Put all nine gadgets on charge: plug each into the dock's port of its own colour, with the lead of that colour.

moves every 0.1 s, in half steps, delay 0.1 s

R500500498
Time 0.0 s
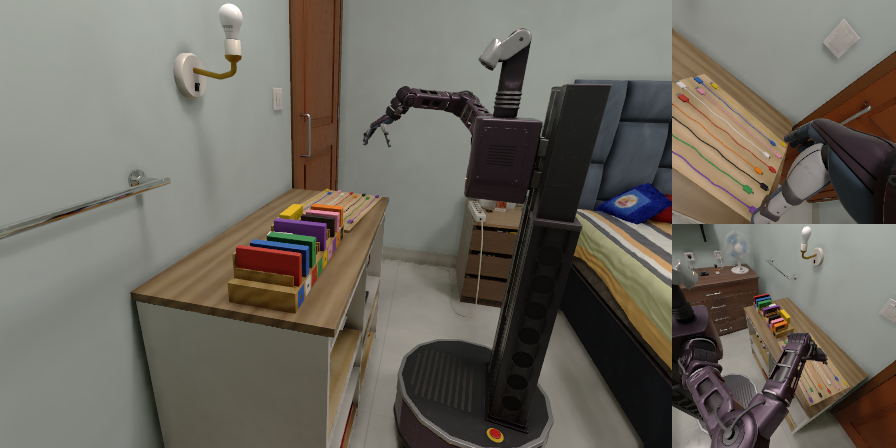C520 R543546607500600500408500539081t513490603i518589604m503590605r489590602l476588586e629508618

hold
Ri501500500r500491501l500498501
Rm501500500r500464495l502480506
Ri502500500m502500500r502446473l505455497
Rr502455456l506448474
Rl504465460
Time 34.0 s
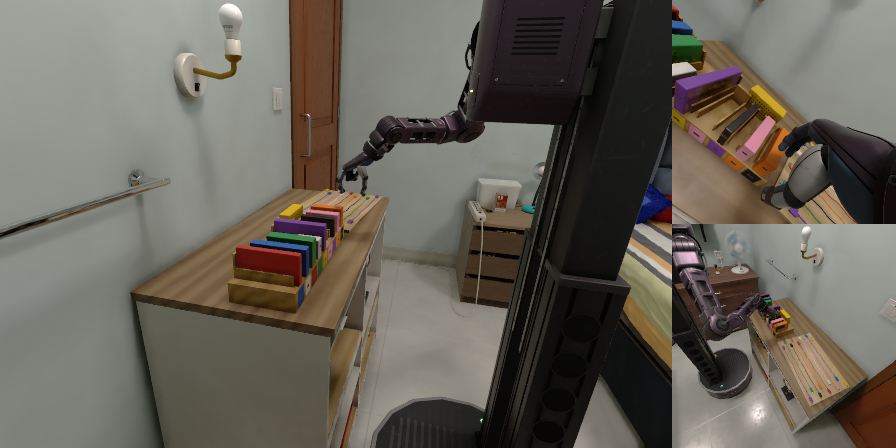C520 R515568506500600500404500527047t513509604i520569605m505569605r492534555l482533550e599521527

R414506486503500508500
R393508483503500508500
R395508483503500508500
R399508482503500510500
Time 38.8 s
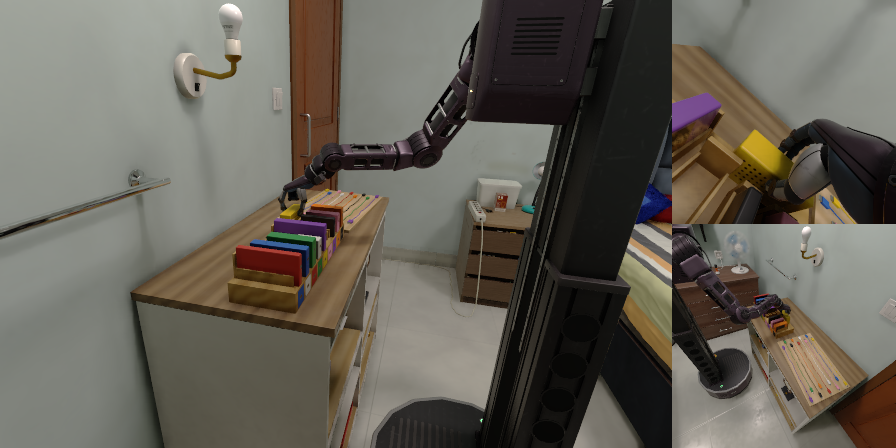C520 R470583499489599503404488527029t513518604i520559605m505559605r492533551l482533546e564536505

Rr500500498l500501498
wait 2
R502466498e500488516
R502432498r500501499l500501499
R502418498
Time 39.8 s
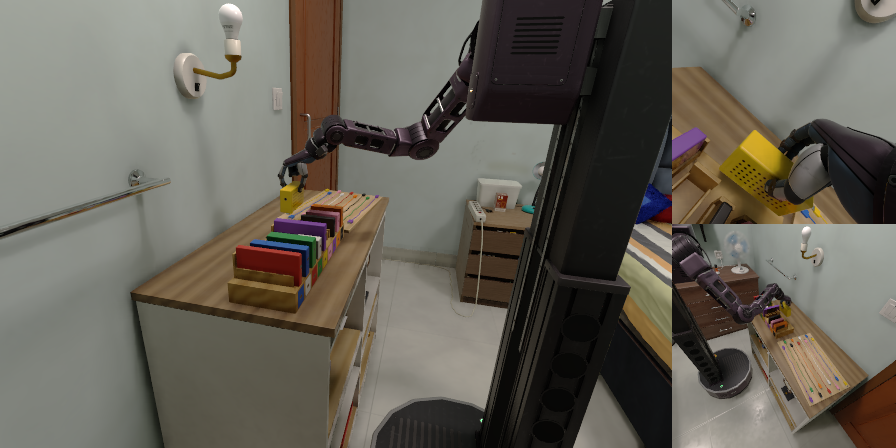C520 R471564498488599503403488521029t513517604i520559605m505559605r492534548l482535543e563532511

R521484475500454500500
R525492471498448500500
R524496469498446500500
R523498471500446500500
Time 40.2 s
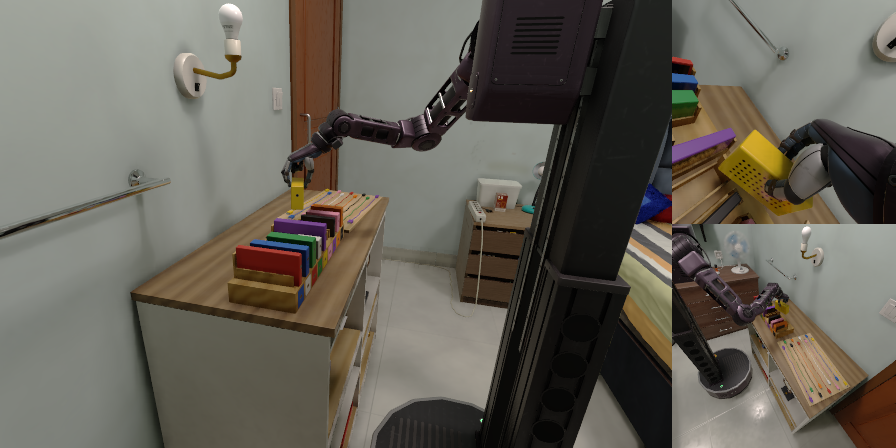C520 R476561493488599498402488487029t513517604i520559605m505559605r492535547l481535543e566527518

R522498469500446500500
R524500469500446500500
R525498471500444500500
R521498473498444500500
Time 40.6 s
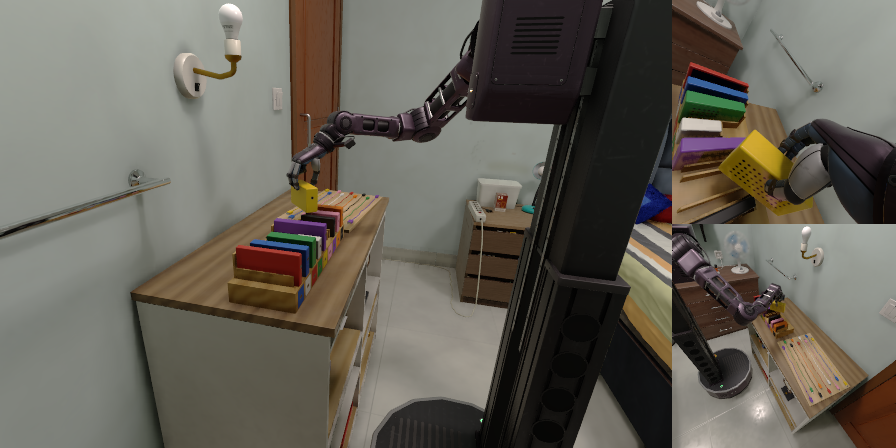C520 R481561487490599494415488449029t513517604i520559605m505559605r492535547l481535543e567521524

R519498474498444500500
R515498478500446500500
R514498480500446500500
R512500482498448500500
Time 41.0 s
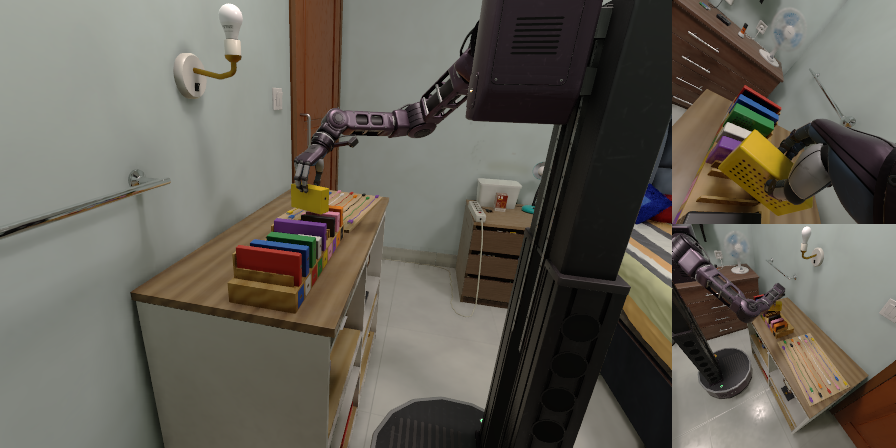C520 R485561482493599490442488419029t513517604i520559605m505559605r492535547l481535543e563518525

R510502487498452502500t500519495r499501500
R509512491494462503500
R510522497490474503500
R508532503486486504500
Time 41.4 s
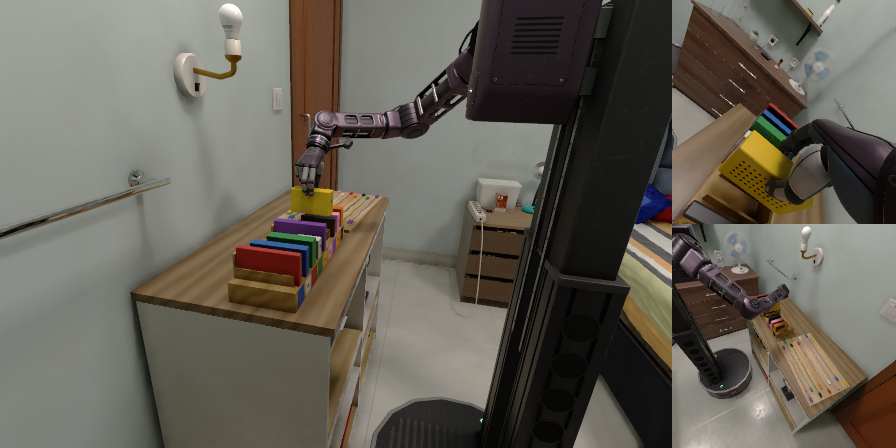C520 R487563480495599485471484406029t512517604i520559605m505559605r491536547l481535543e558518522

R505538505483496506500
R505540507483500506500
R505538507485500506500
R502524504490500503500
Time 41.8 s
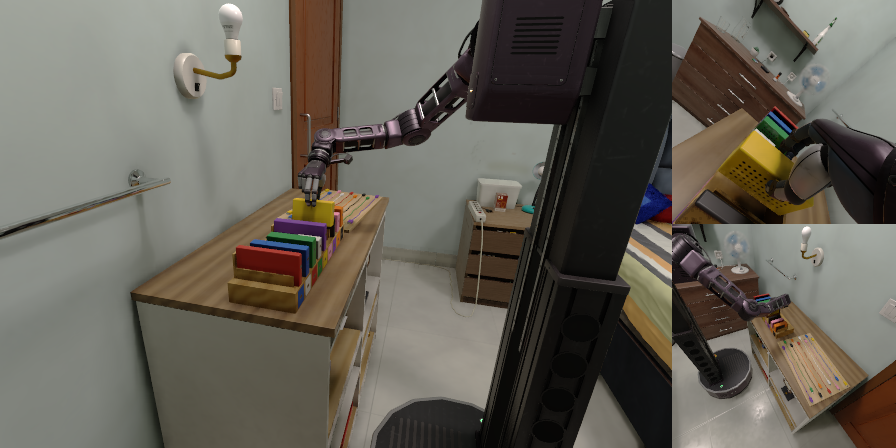C520 R488572481492595471476470408029t512517604i520559605m505559605r491536547l481535543e558524517

Rt503518495
R502498498500500500500
hold
hold
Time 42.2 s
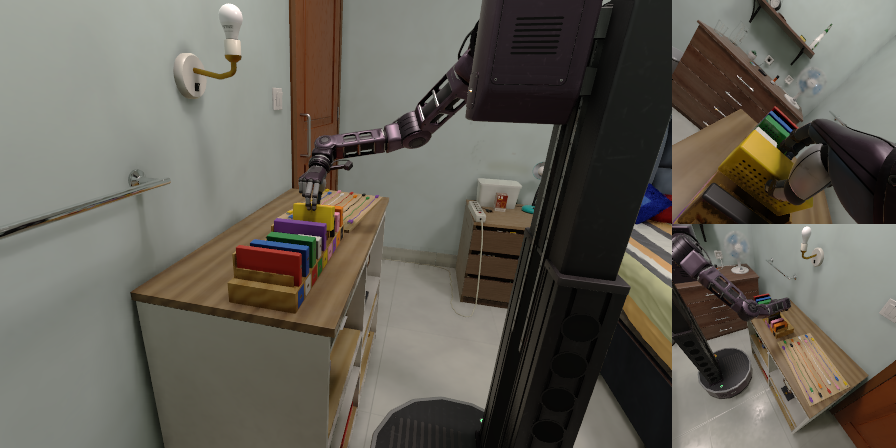C520 R488574481491595469476468408029t513517604i520559605m505559605r491536547l481535543e558524517

hold
R496506497498498496500
R493512495495496493500
R493512495
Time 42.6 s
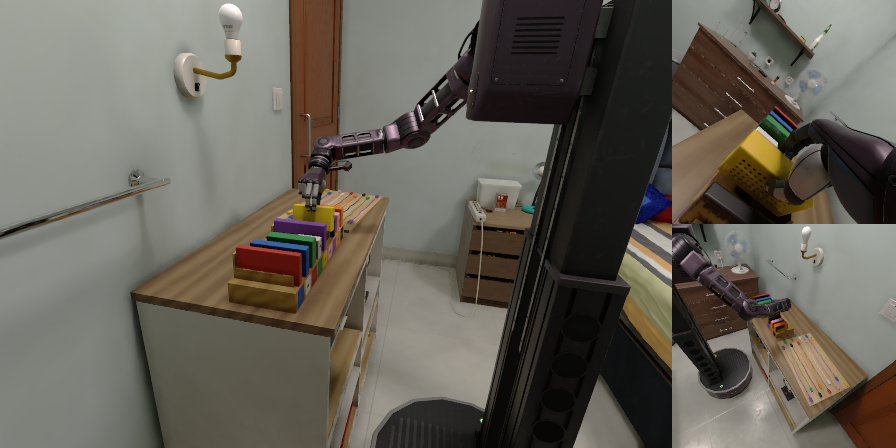C520 R487575481494594468476467409029t513517604i520559605m505559605r491536547l481535543e557525516

R500510496
R502504502e497494504
R505500505e497490508
R503498506502500500500e499490510
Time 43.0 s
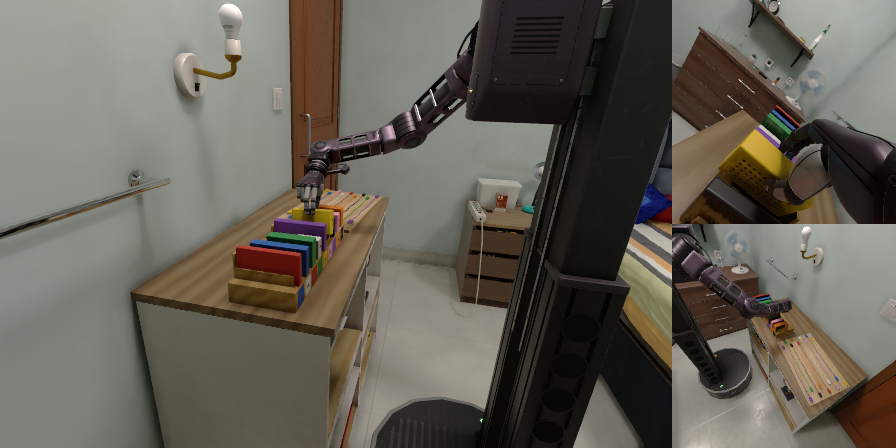C520 R487577481495594467476467409029t513517604i520559605m505559605r491536547l481535543e554525514

R502498504504500498500e499492510
R502496498508500497500e499492508
R499496492514500496500e499490506
R499498488518500496500
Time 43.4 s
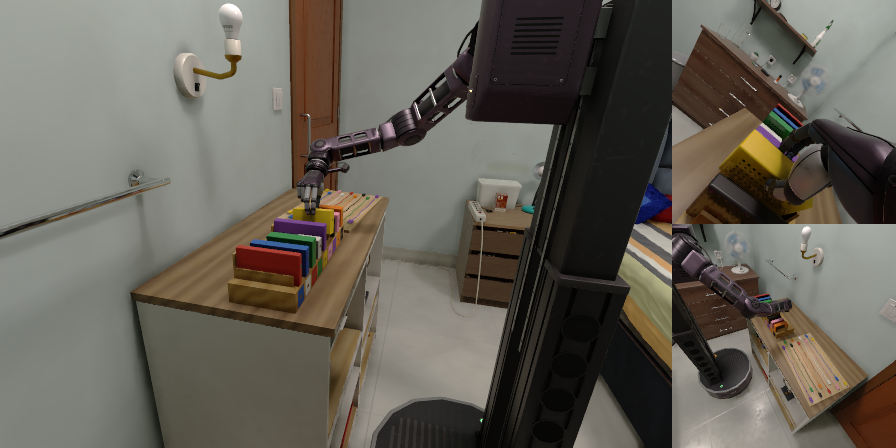C520 R487577482497596471476471407029t513517604i520559605m505559605r491536547l481535543e554523516

R499500488518500496500
R499500488518500496500
R499500488516500496500t500518496
R499502490514500496500
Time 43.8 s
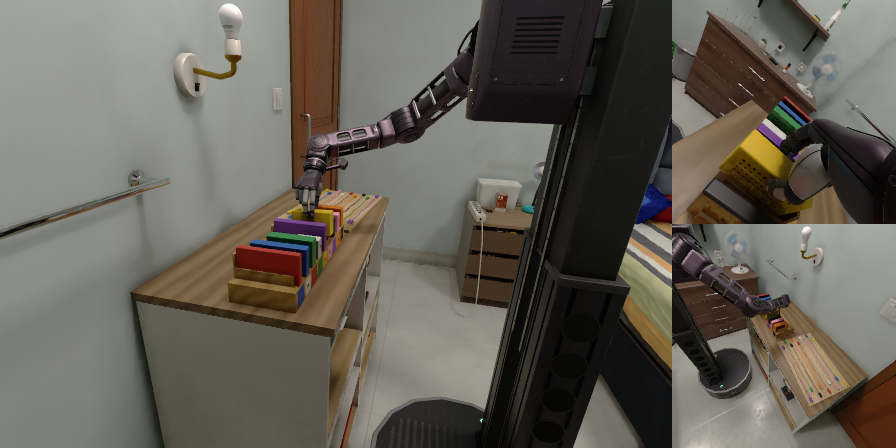C520 R486577480500599483475484404029t513517604i520559605m505559605r491536547l481535543e553521516

R501502492510500499500
R501502494506500499500
R502500496
hold
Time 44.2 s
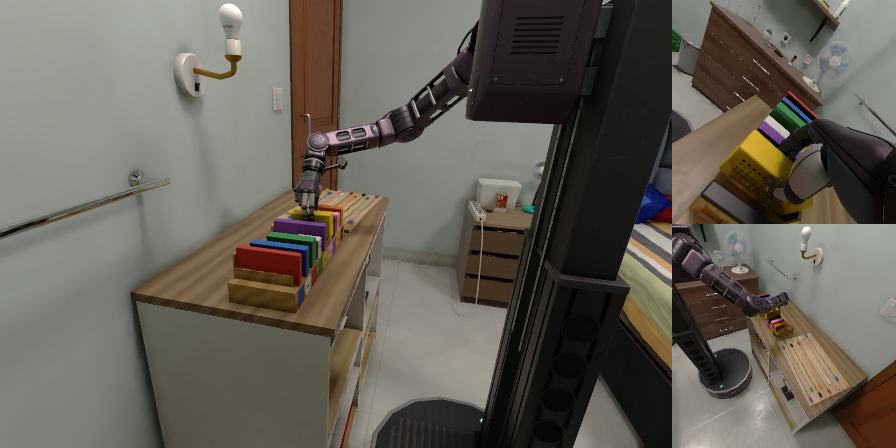C520 R486578479501599489475490404029t513517604i520559605m505559605r491536547l481535543e552521516

hold
R502500498
R502504498498498502500
R502508498496498502500
R500508498496500500500
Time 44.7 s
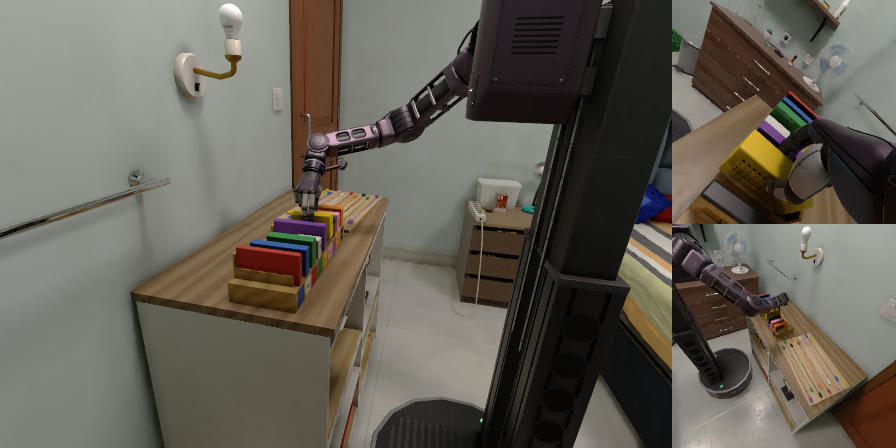C520 R486579479501599489475489404029t513517604i520559605m505559605r491536547l481535543e552521516

R500508496496500500500
R500506496
R500506496
R498504496
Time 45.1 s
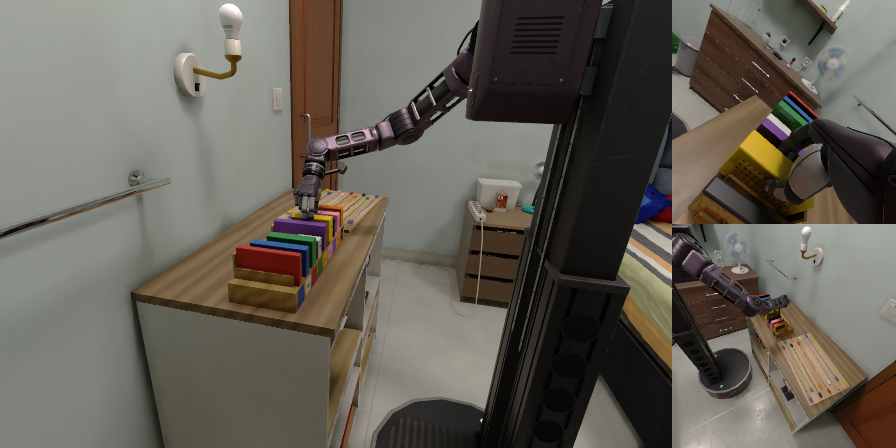C520 R486581479500599486476486404029t513517604i520559605m505559605r491536547l481535543e552522515

R498504498
R498504498
R498502496
hold
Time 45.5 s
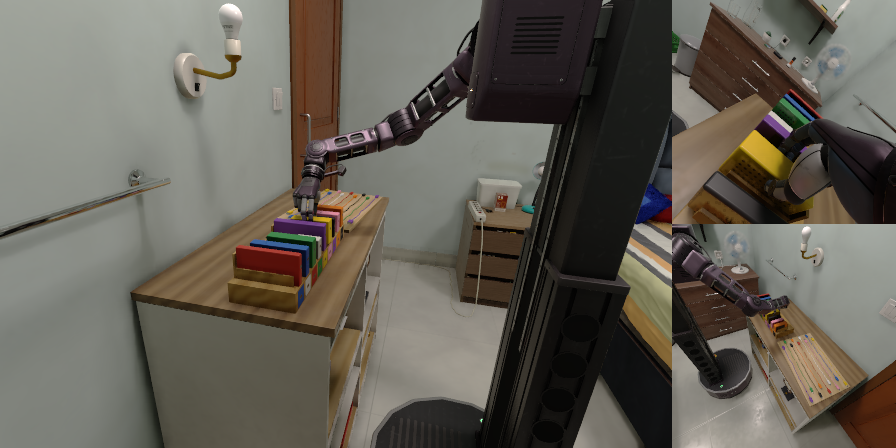C520 R486583479500599486476486404029t513517605i520559605m505559605r491536547l481535543e551522513

hold
R500500498t500514497i499493498m500494498
R500500500t500505499i500498499m500498499
Rt500499500i500501500m500501500
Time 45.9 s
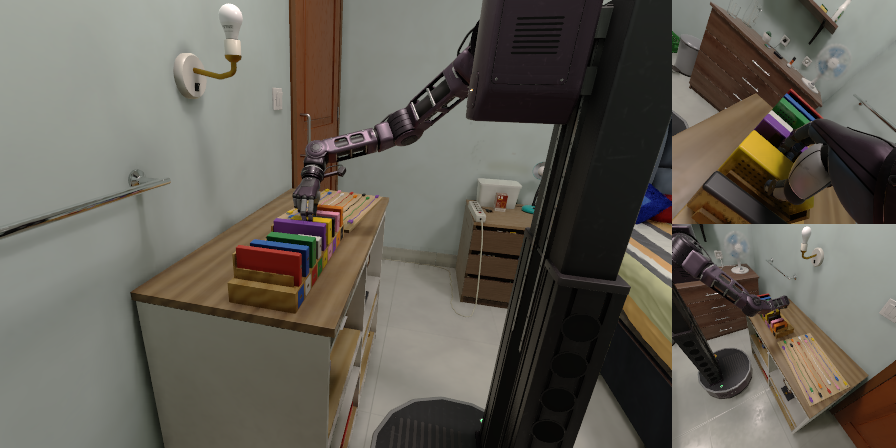C520 R486583479500599486476486404029t513517605i520559605m505559605r491536547l481535543e551523513

R500498498t500497500i500503500m500503500
R500494498t500495500i500505500m500505500
R502490498t499495500i500507500m500508500r500500503l500499503
R502478498t500497500i500505500m500509500r500499503
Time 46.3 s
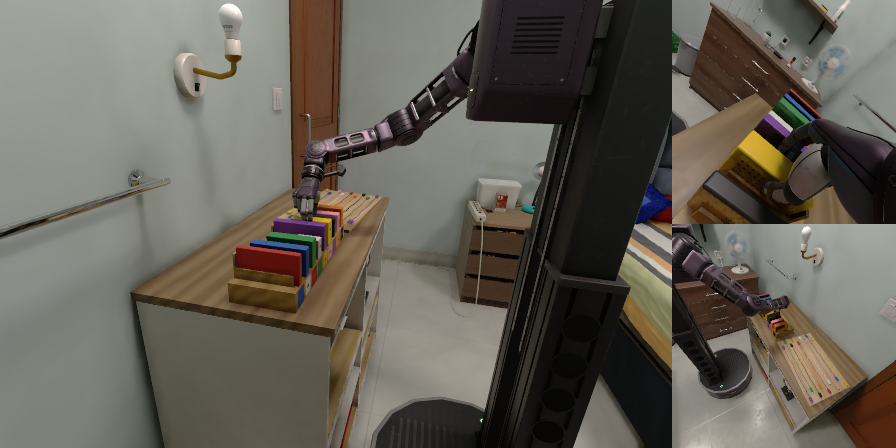C520 R485583479500599486476486404035t513514605i520562605m505560605r491536547l481535543e551522513

R502470496t499500500i500502500m500508500r500498506l501498505
R502478498t500501500m500504500l501499502
Rm500499500r500500503
Rm500497500r500500502l500500501
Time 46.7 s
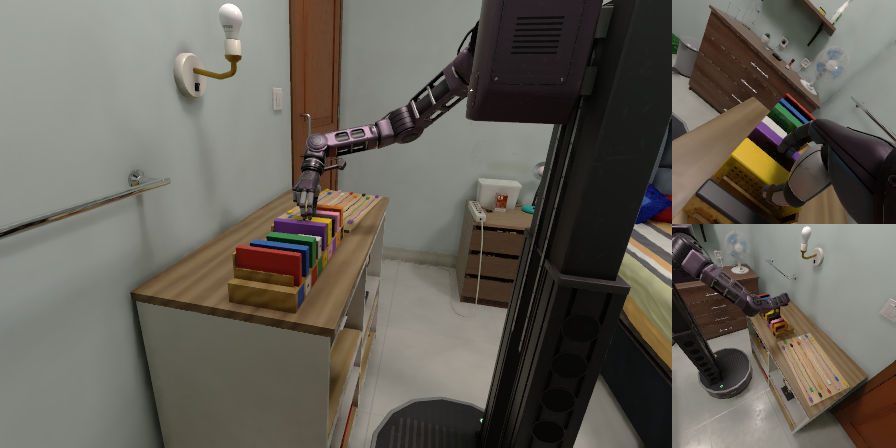C520 R486578479500599486476486404043t513512605i520566605m505569605r491534553l482533547e552521516

hold
R500494498t500505500i500495500m500495500r500500502l500500503
R502464500m500495500
R504434503t500505500i500495500m500495500
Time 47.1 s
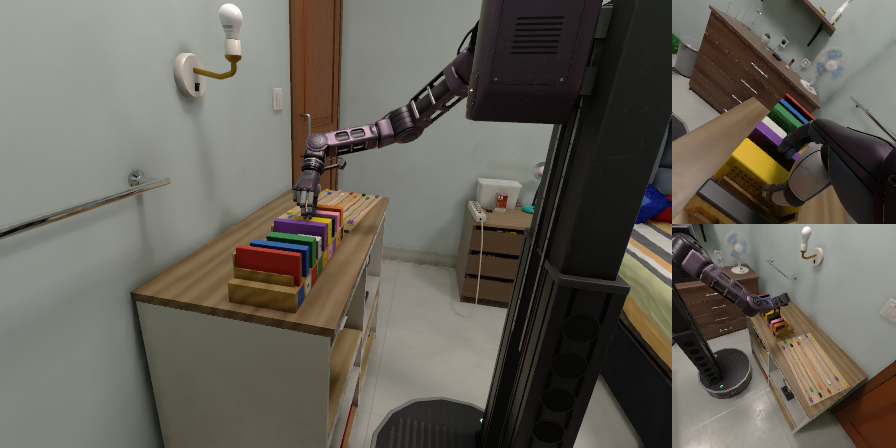C520 R485578479500599486476486404041t513513605i520566605m505566605r491534554l482533548e552521516

R509426521t500504500i500495500m500495500e513464539
R511432537t500501500i500499500m500499500
R514436549t500506499i500497499m500497499r500500499l501500499
R514440549t500502500i500499500m500498500r500499500l501500500e516456536
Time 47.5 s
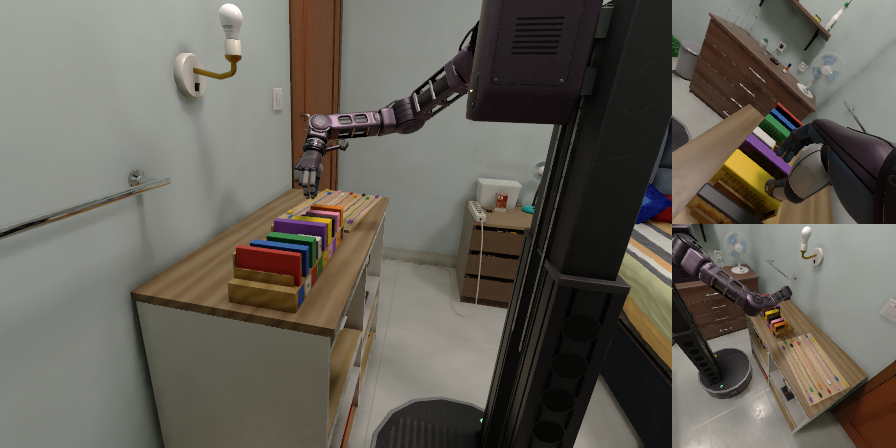C520 R487563484500599486476487404029t513518605i520559605m505560605r491534555l482533550e554514523

R510462529t500506499i500496499m500497499e509466525
R503488508t501511497i499493499m500494498r500500498l500500498
Rt500499500i500501500m500500501r501500500l500500501
R500500498i500503501m500502501r500500501l500500501
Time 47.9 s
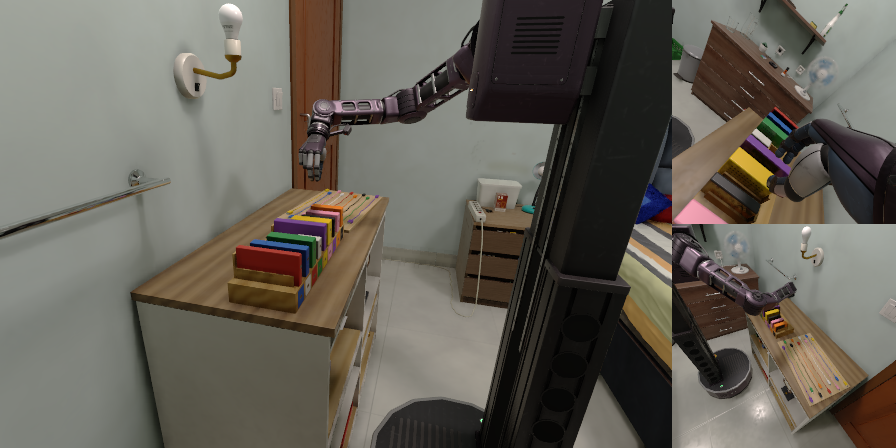C520 R489555491500599486476486404020t513524604i520556605m505557604r491534555l482533549e556508528

B500500501
B496501509
B489502523
B481503539
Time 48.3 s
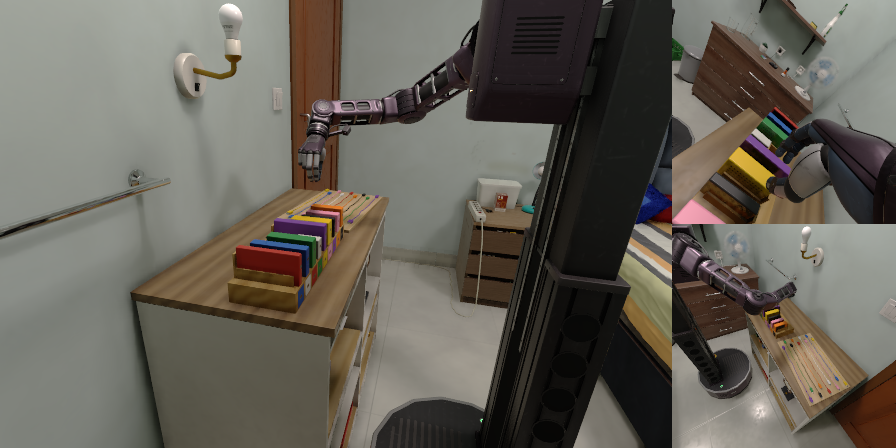C520 R488556490500599486477486404026t513520604i520559605m505559605r491533556l482533550e556508527

B475504553
B470505562
B468505568
B468505567
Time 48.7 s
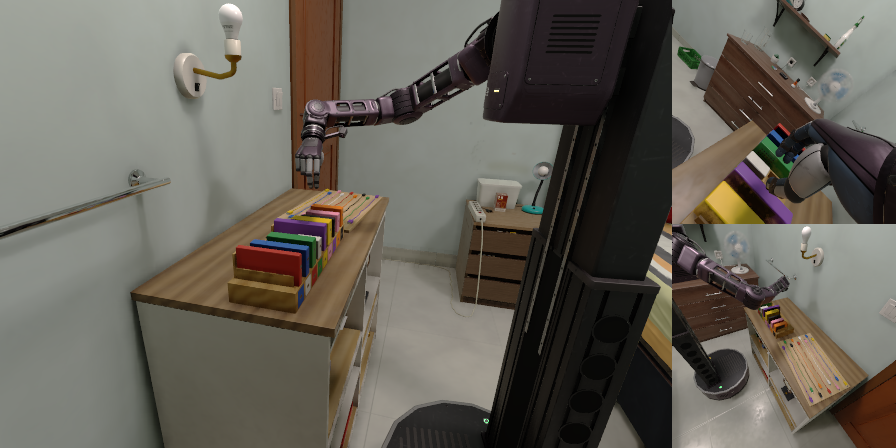C520 R489555469502599486492486401026t513520604i520559605m505559605r491534556l482533550e550508516

B470505564
B474504556
B480503544
B486502529
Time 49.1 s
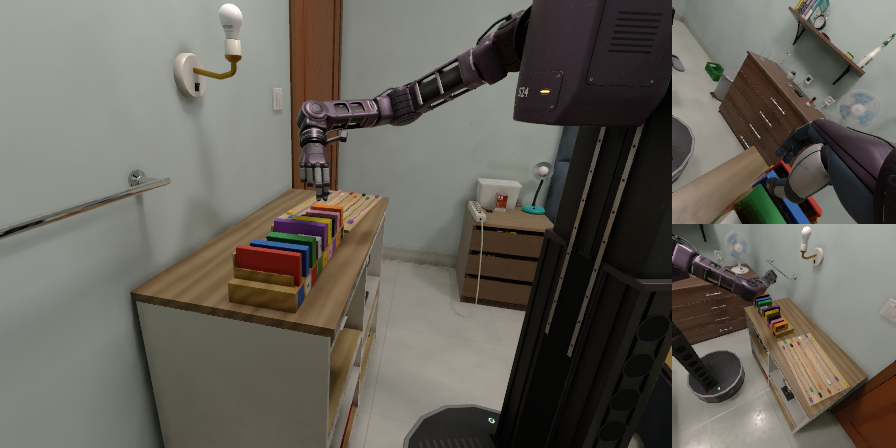C520 R495555443505599487511486401026t513520604i520559605m505559605r491534556l482533550e545508501

B494501513
hold
hold
hold
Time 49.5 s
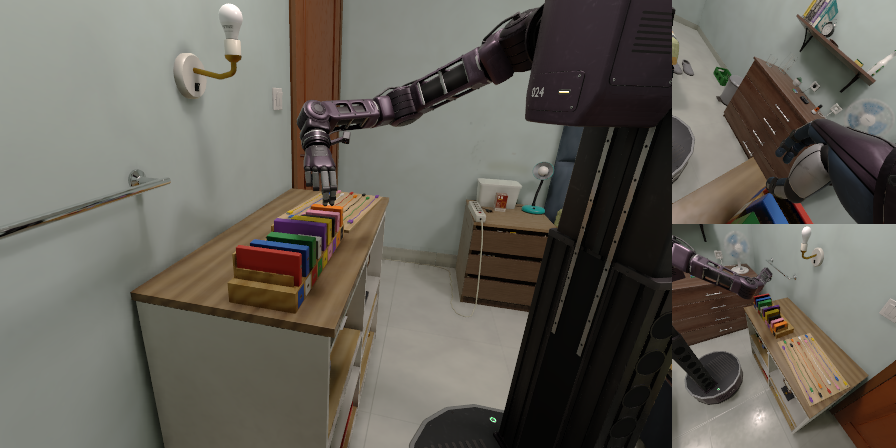C520 R497555436506599487516486402026t513520604i520559605m505559605r491534556l482533550e544508497

hold
hold
hold
hold
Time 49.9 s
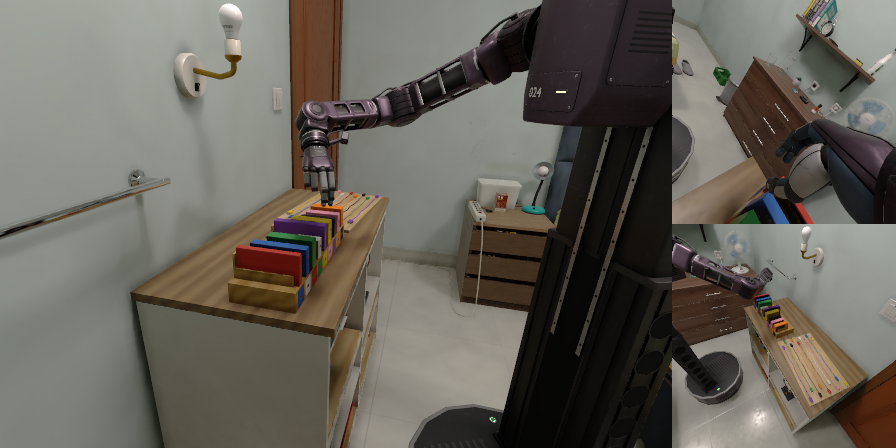C520 R496555436506599487516486402026t513520604i520559605m505559605r491534556l482533550e544508497

hold
hold
R504500498500502500500
R504502500498506498500
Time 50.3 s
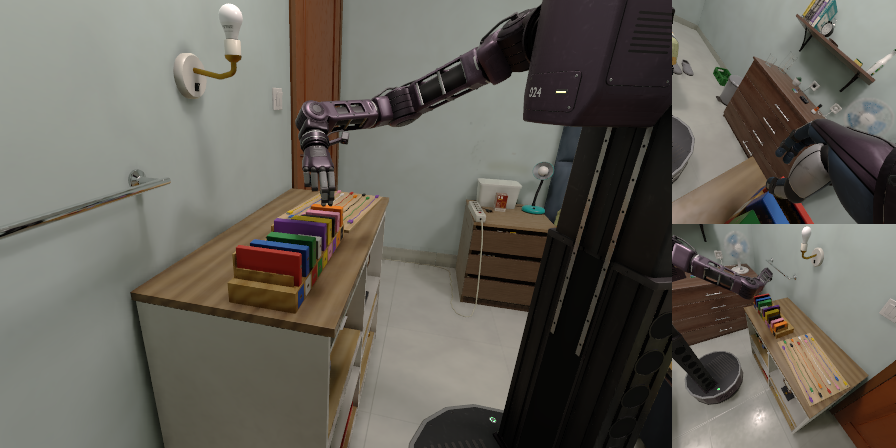C520 R496555436506599487516486402026t513520604i520559605m505559605r491534556l482533550e544508497

R506504501498510496500e512516503
R506506503497516494500e521526504
R509508505495520493500e527530505
R510508513495526491500e533532508
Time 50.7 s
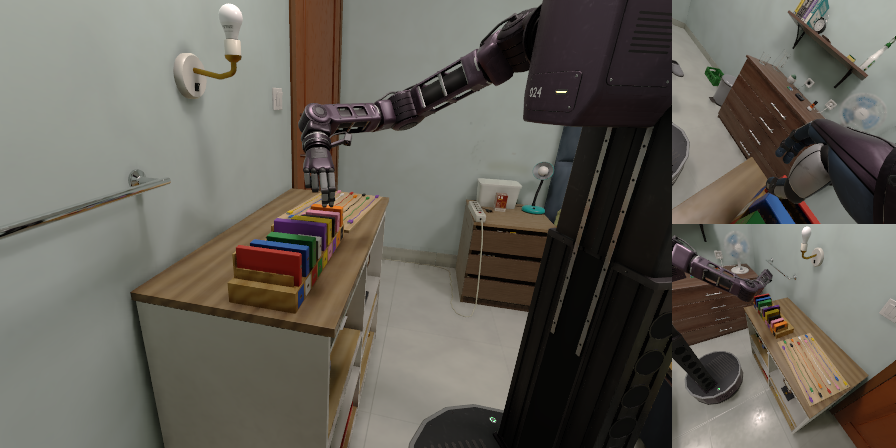C520 R497556437507599485508484402026t513520604i520559605m505559605r491534556l482533550e547511498

R509512521495532489500e541534509
R510514529495536489500e548536512
R511514541496540486500e556536513
R513516555498546484500e562536515
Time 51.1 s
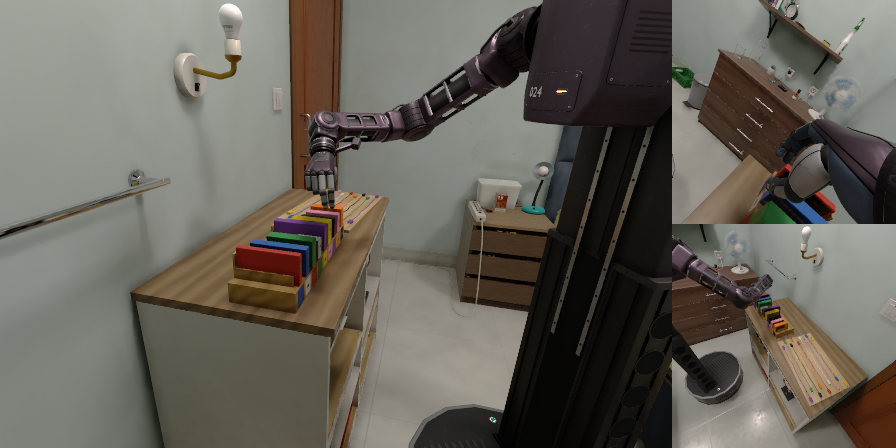C520 R499559441511597478484480403026t513520604i520559605m505559605r491534556l482533550e556519500

R514518569498552484500e571532518
R518518584500556484500e577528521
R524516600502558484500e583522520
R530514613504560483500e585514520
